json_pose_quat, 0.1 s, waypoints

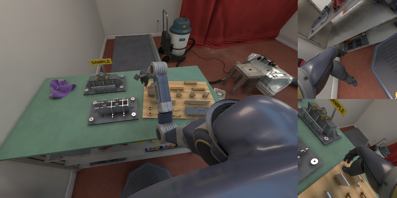R 579 -258 992, 9 1 -100, 100 -2 9, 16, tips 15 31 125, 24 62 126, 7 62 125, -10 40 66, -21 39 59. L 92 271 523, 0 0 -100, -100 0 0, 96, tips 15 12 123, 21 -106 124, 4 -106 125, -13 -107 122, -28 -104 102. Base. Head -28 52. Camera 98 -35 1504, 54 -29 -79, -47 -88 0
{"right": {"position": [0.579, -0.258, 0.992], "rotation": [0.027, 0.713, 0.700, 0.034], "gripper": 0.016, "thumb": [0.015, 0.031, 0.125], "index": [0.024, 0.062, 0.126], "middle": [0.007, 0.062, 0.125], "ring": [-0.010, 0.040, 0.066], "little": [-0.021, 0.039, 0.059]}, "left": {"position": [0.092, 0.271, 0.523], "rotation": [0.001, 0.707, -0.707, 0.001], "gripper": 0.096, "thumb": [0.015, 0.012, 0.123], "index": [0.021, -0.106, 0.124], "middle": [0.004, -0.106, 0.125], "ring": [-0.013, -0.107, 0.122], "little": [-0.028, -0.104, 0.102]}, "base": [0.000, 0.000, 0.000], "head": [-0.489, 0.914]}

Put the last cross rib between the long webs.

{"right": {"position": [0.585, -0.313, 0.988], "rotation": [0.032, 0.804, 0.593, 0.027], "gripper": 0.017, "thumb": [0.015, 0.030, 0.125], "index": [0.024, 0.063, 0.126], "middle": [0.008, 0.062, 0.125], "ring": [-0.010, 0.040, 0.065]}, "left": {"position": [0.092, 0.272, 0.522]}, "head": [-0.487, 0.914]}
